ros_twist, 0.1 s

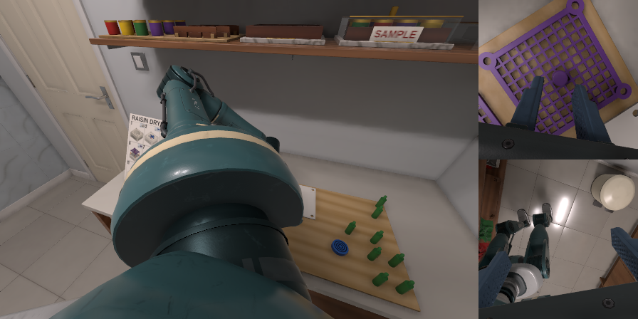R 284 -304 478, 0 0 -100, 0 -100 0, 110. L 229 586 69, -8 32 -94, 97 24 0, 32. Base. Head 77 38. Camera 49 84 590, 18 77 -62, 97 -22 0

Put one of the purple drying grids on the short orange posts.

right_twist: {linear: {x: 0.000, y: 0.000, z: 0.000}, angular: {x: 0.00, y: 0.00, z: 0.00}}
right_gripper: {position: 0.110}
left_twist: {linear: {x: -0.006, y: 0.021, z: -0.070}, angular: {x: 0.00, y: 0.00, z: 0.00}}
left_gripper: {position: 0.032}
cmd_vel: {linear: {x: 0.000, y: 0.000}, angular: {z: 0.00}}
head: {pan: 0.00, tilt: 0.00}
